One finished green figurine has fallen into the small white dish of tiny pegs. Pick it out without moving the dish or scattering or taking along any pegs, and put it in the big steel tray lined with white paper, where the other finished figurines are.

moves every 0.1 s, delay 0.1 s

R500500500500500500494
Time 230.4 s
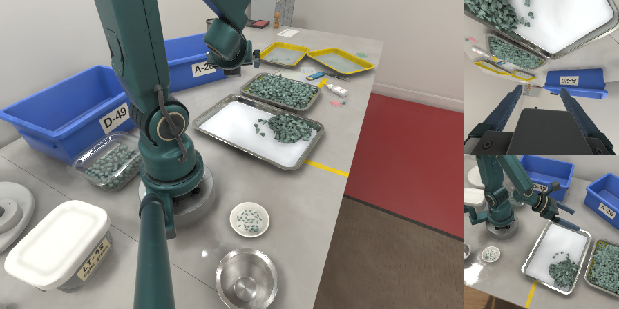C543 R507561398514554583401511509080

R506501494499500499500
R517503485496499497491
R529505472493498495500
R538507460490497494493
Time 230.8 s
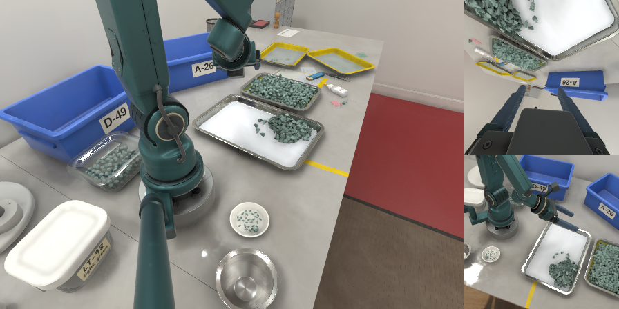C543 R510562396514555582401513508067

R541510450488496493500
R540511443487496493494
R536513439486496492500
R532513436485495493493
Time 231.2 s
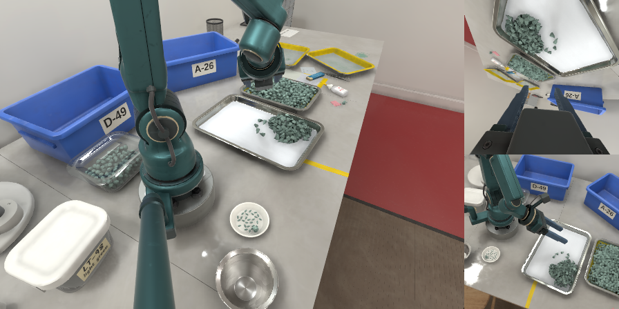C543 R523564380515564576402521502054

R526514433483495493500
R521515431482495494494
R514515430482494495500
R508516430481494496493
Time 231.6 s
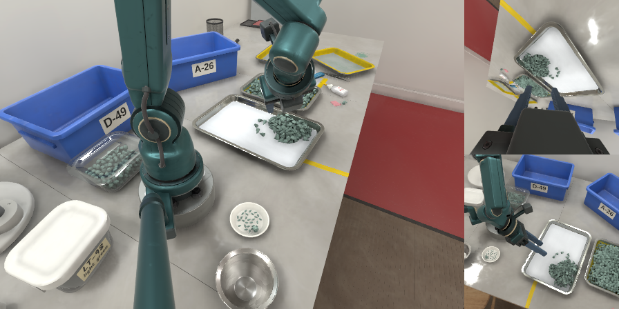C543 R530568362516573566404527494041

R501517430480493497500
R494518430479493497494
R487519432478493499500
R481520434477492500493
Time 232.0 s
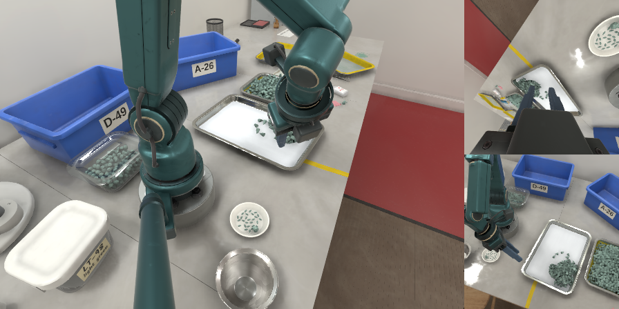C543 R531574337515586549406527479028

R475521439476492502500
R471521444476491504494
R469521452476491505500
R469521460477491507500
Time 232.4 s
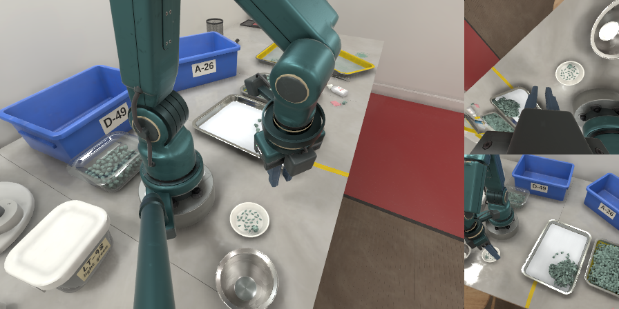C543 R523581318509596527408518466015

R473519470480492507500
R480515480484494506500
R488510489489496504500
R494505495
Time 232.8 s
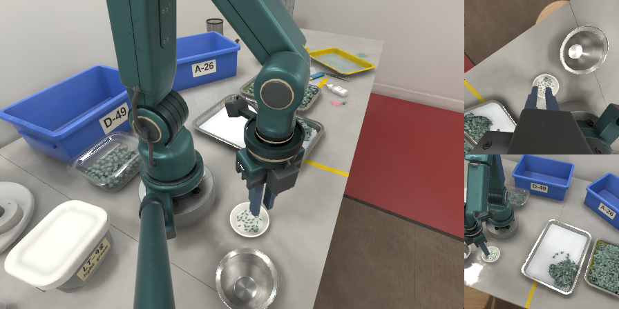C543 R514586308500600507410503456015

hold
R499501499499499501500
hold
hold
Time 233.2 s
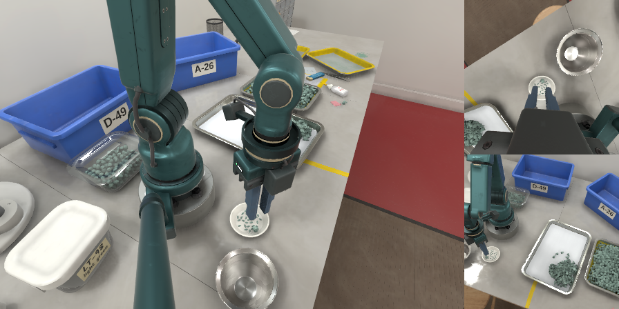C543 R513587308499600503411500455015

hold
R499508500
R498516500500501500500
R497521501
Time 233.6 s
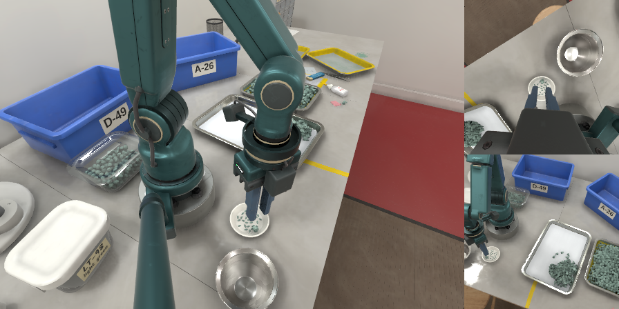C543 R513588308498600503411500454015

R498522501
R498520500
R499517500
R500514500
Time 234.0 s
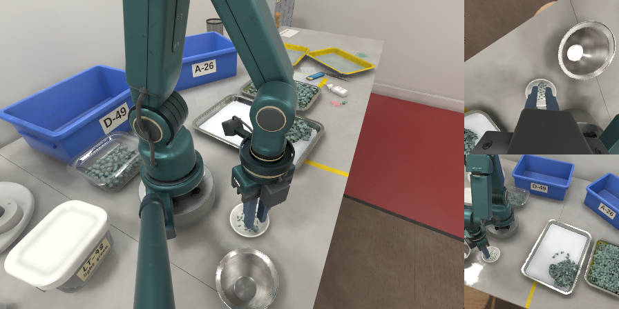C543 R513595308498600503411500455015

R500510500
R500506500
R500503500
hold
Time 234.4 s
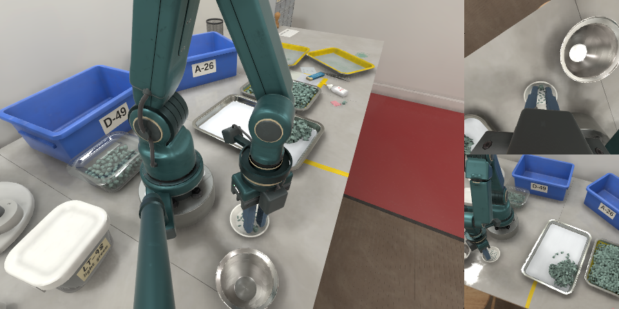C543 R513598308498600503411500455015

hold
hold
R500500500500500500491
hold
hold
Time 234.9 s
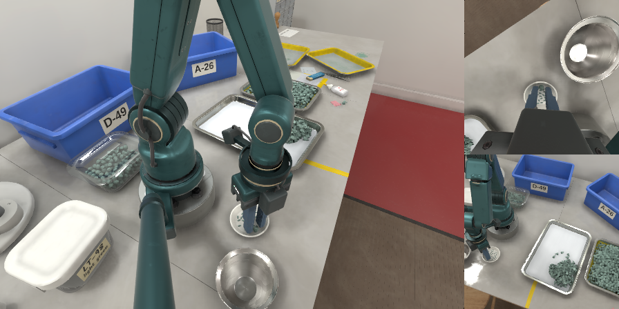C543 R513599308498600503411500455007

hold
R500500500500500500497
hold
hold
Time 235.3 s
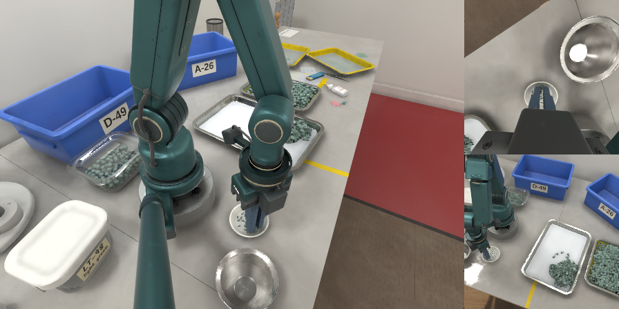C543 R513599308498600503411500455006

R500492500
R500484500
R501473500
R500468500
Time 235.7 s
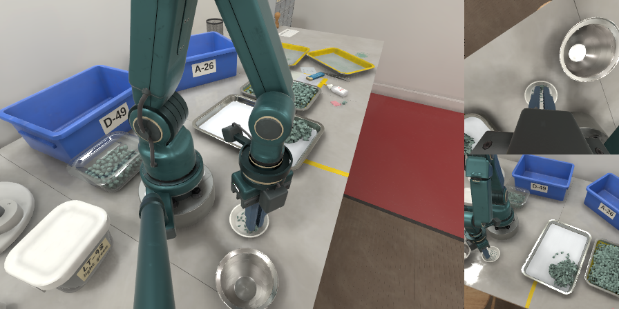C543 R513597308498600503411500455006

R500474500
hold
hold
hold
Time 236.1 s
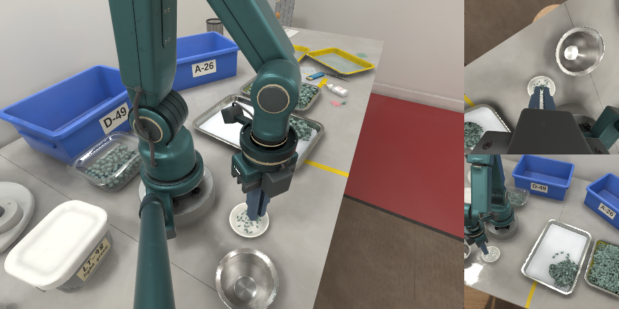C543 R513588308498600503411500455006

hold
hold
R505499503500496499500
R511499507500490498500
R517498513500484497500
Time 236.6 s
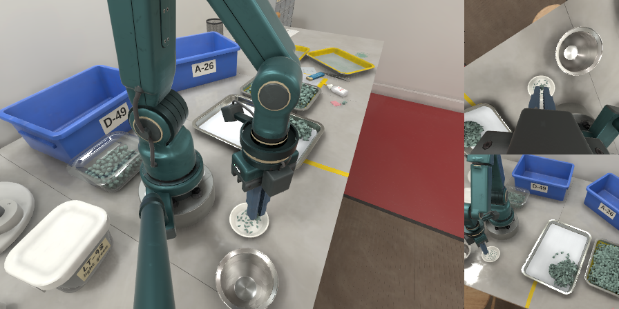C543 R513588308498600503411500455006

R521498517500479497500
R522498521500477496500
R523498523500476496500
R522498525500476496500
